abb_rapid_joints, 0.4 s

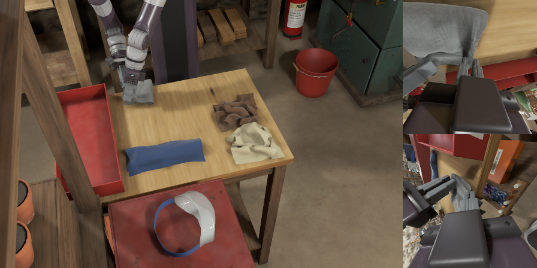R joints 31 51 72 75 -27 -72 58, 400 -284 823, 82 0 -57, -53 -37 -76, 3. L joints -46 99 -14 44 11 27 115, 488 -285 837, 21 -35 -91, 95 -16 28, 13. Torso joints 814. Base. Camera 1674 -273 1874, -66 15 -74, 24 97 -3
T_ROB_R: MoveAbsJ [31.2,51.5,72.3,75.3,-26.6,-72.2,57.9], vmax, fine, tool0;
T_ROB_R: g_MoveTo 3.0;
T_ROB_L: MoveAbsJ [-46.1,99.2,-13.7,44.1,11.5,27.4,114.7], vmax, fine, tool0;
T_ROB_L: g_MoveTo 13.2;
Set_torso [813.6];
Set_base [0.0,0.0,0.0];

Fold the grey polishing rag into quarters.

T_ROB_R: MoveAbsJ [31.4,51.1,72.4,75.7,-26.9,-72.1,57.7], vmax, fine, tool0;
T_ROB_R: g_MoveTo 0.1;
T_ROB_L: MoveAbsJ [-46.4,99.6,-13.3,43.8,6.8,24.2,118.3], vmax, fine, tool0;
T_ROB_L: g_MoveTo 23.4;
Set_base [0.1,0.0,0.0];
